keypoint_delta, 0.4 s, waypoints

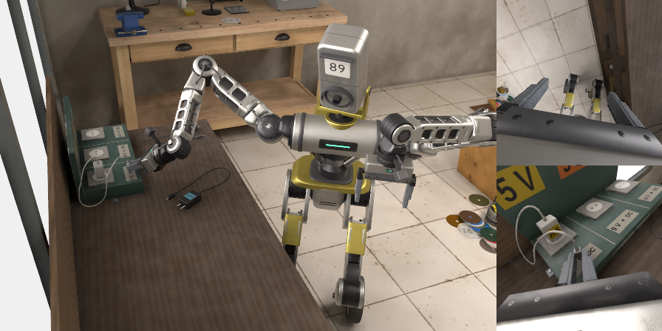R -375 898 1328, -82 52 24, 28 0 96, 11. L 360 749 973, 0 100 0, -98 0 18, 110. Base. Camera 1760, 1 56 83, 100 -2 0

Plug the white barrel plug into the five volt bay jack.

R499515502505501509498501487 L501500500 B500500500
